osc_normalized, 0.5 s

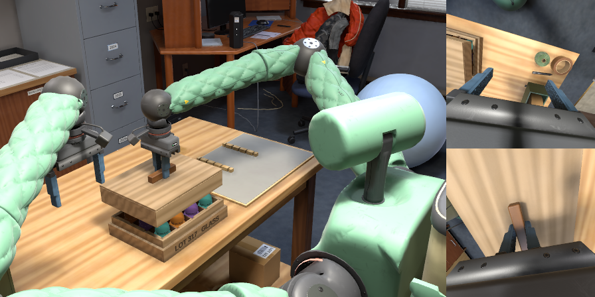R 703 -81 177, 1 -1 -100, 100 -3 1, 20. L 609 278 326, 0 0 -100, 0 100 0, 110. Base. Camera -214 875 883, 53 -73 -43, -81 -58 -2

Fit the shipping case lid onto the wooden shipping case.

[-0.072, 0.000, -0.134, 0.000, 0.000, 0.000, 1.00, 0.006, 0.002, -0.004, 0.000, 0.000, 0.000, -1.00, 0.000, 0.000, 0.000]
